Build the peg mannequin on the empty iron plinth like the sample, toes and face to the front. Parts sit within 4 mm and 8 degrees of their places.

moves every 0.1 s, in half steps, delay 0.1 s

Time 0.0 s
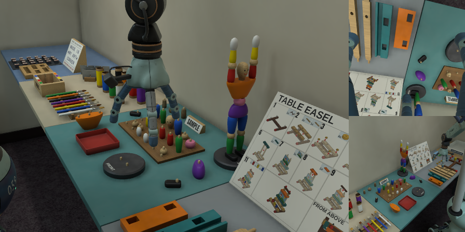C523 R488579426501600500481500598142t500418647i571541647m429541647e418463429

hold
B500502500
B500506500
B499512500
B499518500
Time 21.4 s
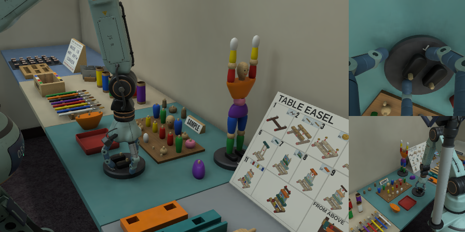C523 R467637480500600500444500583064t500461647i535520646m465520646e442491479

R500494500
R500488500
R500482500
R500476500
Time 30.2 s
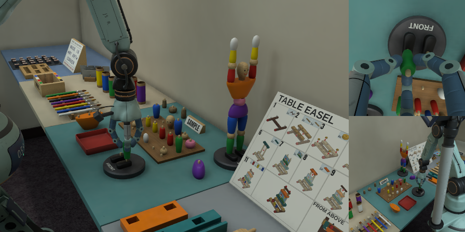C523 R468624484500600500482500598019t500484646i516509646m484509646e433481480

R500508500
R500510500
hold
hold
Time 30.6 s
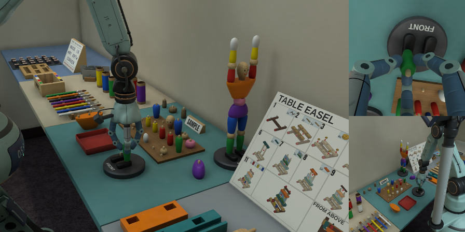C523 R468626484500600500482500598019t500484646i516509646m484509646e434483480

R500500500
hold
Ri490493494
Rt500504498i495496497m506497497
Rt500501500i500500501m501500500
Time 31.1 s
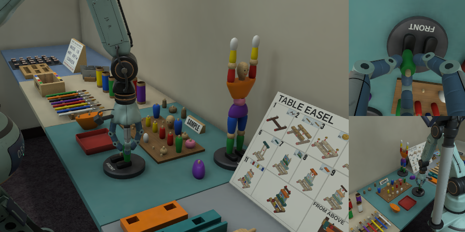C523 R468626484500600500482500598019t500484646i516509646m484509646e434483480

Rt500498500i502501500m498501500
Rt500496500i503502500m496502500
Rt500492499i505503499m494503499
Rt500493500m495503500
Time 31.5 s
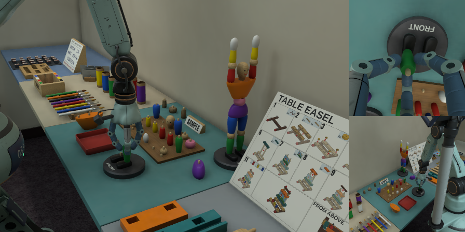C523 R468626484500600500482500598025t500481647i519510647m482511646e434483480

Ri502502500m497501500
hold
R500498500
R500494500
R500484500
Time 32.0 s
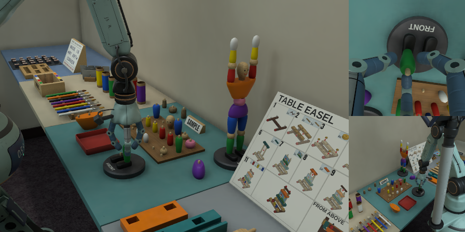C523 R468626484500600500482500598034t500475647i522513646m478512646e434483480

R500472500
R500464500
R500464500
R500476500
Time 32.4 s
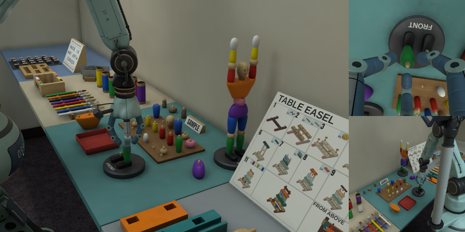C523 R468620484501600500482500598034t500475647i522513646m478512646e431479480

R500490500
hold
hold
R507480504t500492500i507504500m494504500
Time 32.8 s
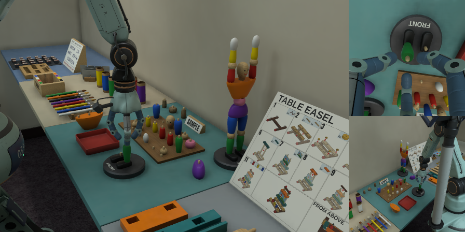C523 R468617484500600500482500598034t500475647i521513646m478512646e428477480

R519460512500502500500
R549454532500510500500
R580460552500522500500
R601478567500530500500
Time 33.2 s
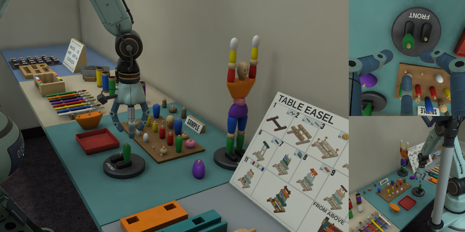C523 R473610487501600500485500599048t500467647i527516646m473516646e426475480

R607500573500536500500
R606522575500538500500
R601538571500536500500
R581552557501526498500
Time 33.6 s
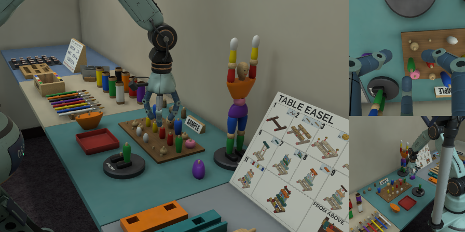C523 R496609502500600499511501599050t500467647i528517646m472516646e436486487

R557560539501514498500
R531552520501506498500
R510538507
R500518500
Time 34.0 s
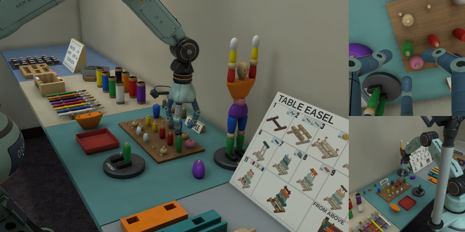C523 R509620511499600499524501597050t500467647i528517646m472516646e446501493

hold
R500500500
hold
R500504500t500505500i496497500m504498500
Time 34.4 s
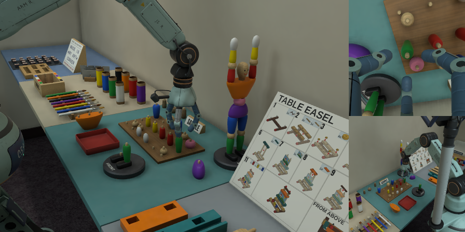C523 R509623512500600499524501597050t500467647i528517646m472516646e447503493

R496514499
R494526498t500505500
R496536499t500505500i496498500m504498500
R498538499t500505500i496498500m504498500
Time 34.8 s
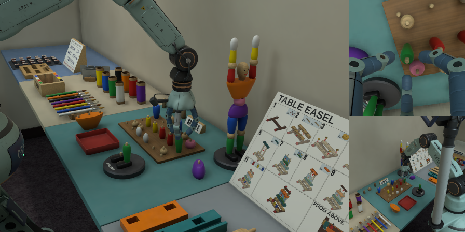C523 R508627511500600499524501597041t500472647i525514646m475514646e447504494

R498532499t500505500i496498500m504498500
R500520500t500505500i496498500m504498500
R498510499t500505500i496498500m504498500
R498504499t500505500i496498500m504498500
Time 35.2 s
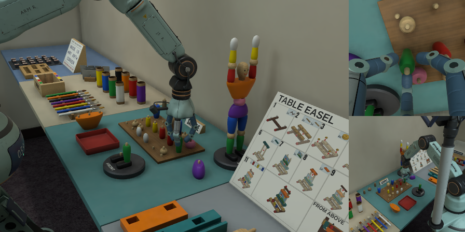C523 R508633511500600499524501597030t500478647i520512647m480512646e449508494

Rt500505500i496497500m504497500
Rt500505500i496497500m504497500
Rt500501500i496497500m504497500
Rt500503498i497498498m503498498
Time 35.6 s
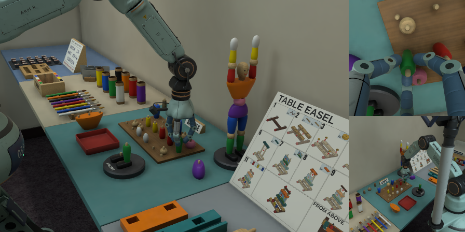C523 R508633511500600499524501597022t500483647i517510647m483510647e449508494

Rt500506497i493496496m507496496
Rt500510495i489494494m511494494
Rt500509496m510494495
hold
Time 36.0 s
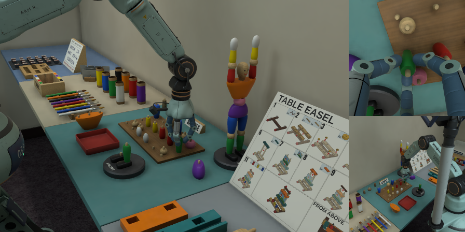C523 R508633511500600499524501597020t500484646i516509646m484509646e449508494

hold
R502486501
R498470499
R485450495
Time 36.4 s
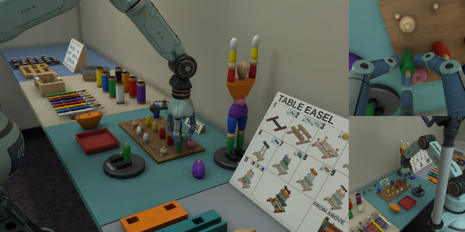C523 R508631511500600499524501597019t500484646i516509646m484509646e449508494

R468436488
R436432476
R409438463
R392450456
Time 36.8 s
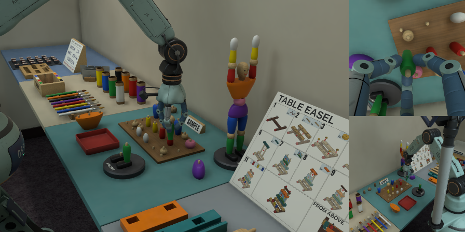C523 R498618508500600500524500597019t500484646i516509646m484509646e442495492

R387466454
R385486452
R391506453
R411528462
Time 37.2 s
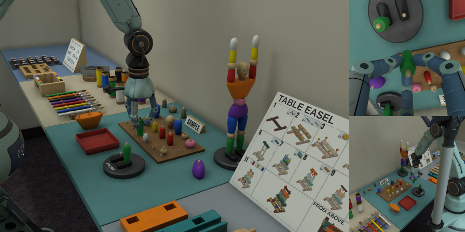C523 R474612498501600500524500597019t500484646i516509646m484509646e428478486

R435542473
R464540487
R487530494
R498516499
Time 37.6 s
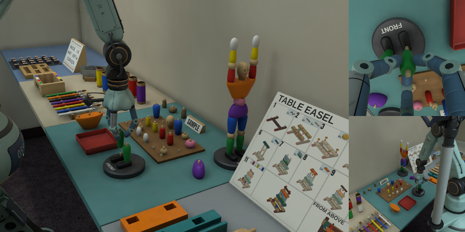C523 R462620493500600500524500597019t500484646i516509646m484509646e427477485

R500506500
hold
hold
R502502501
R502504501
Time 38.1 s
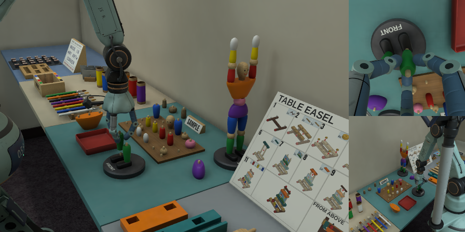C523 R462621493500600499524501597019t500484646i516509646m484509646e429478485

R502508501
R502510501
R500510500
R500508500
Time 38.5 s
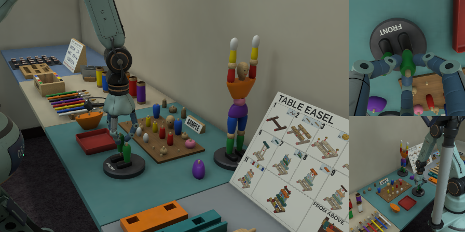C523 R462623493500600499524501597019t500484646i516509646m484509646e430480485

R501508498
R501508498
R500508500
R499510502
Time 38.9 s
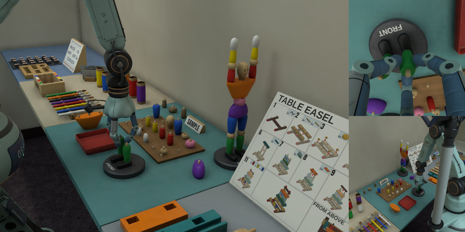C523 R462625493500600499524501597019t500484646i516509646m484509646e431481486

R500508500
R500504500
hold
hold
Rt500504499i495497498m505497498
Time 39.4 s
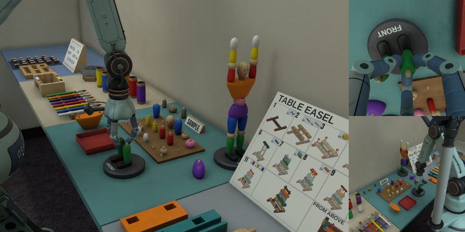C523 R462626493500600499524501597019t500484646i516509646m484509646e432482486

Rt500499500i499500500m501500500
R500498500t500498500i502501500m498501500
Rt500496500i504502500m496502500
Rt500493500i505503500m495503500
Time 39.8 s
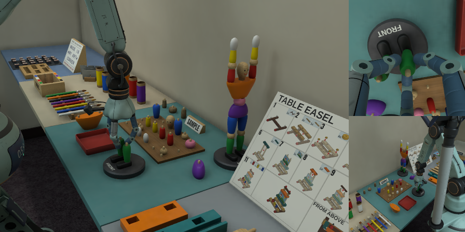C523 R462626493500600499524501597023t500482646i518510647m483510647e432482486

hold
hold
hold
R500498500
R500494500
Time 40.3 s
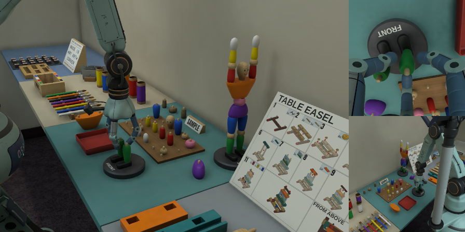C523 R462626493500600499524501597034t500475647i522513647m478513647e432482486

R500484500
R500472500
R500466500
R500466500
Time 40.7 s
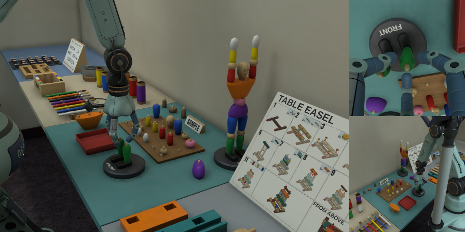C523 R462623493500600499524501597034t500475647i522513647m478513647e430479485

R500474500
R500488500
hold
hold
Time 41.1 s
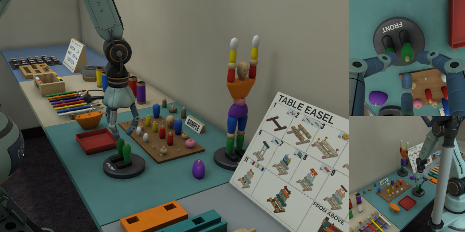C523 R462617493500600499524501597034t500475647i522513647m478513647e426476484

R505482504t500494500i505503500m495503500
R513466510t500493500i506504500m494503500
R539458531500488500500i505503500
R565462554502474501500t500497500
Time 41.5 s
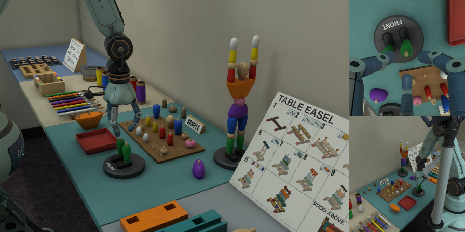C523 R463613494500600499524501597042t500471647i525515647m475515647e424474484

R583480570502460501500
R593500577500448500500
R595518578500440500500
R593528577503436499500
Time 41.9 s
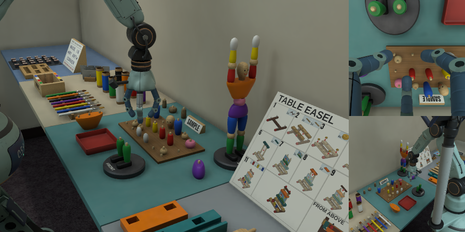C523 R480609508499600499495501600048t500468647i528516647m472516647e428479490

R593534577503436499500
R591538577501436498500
R588546574501442498500
R582554567503452499500
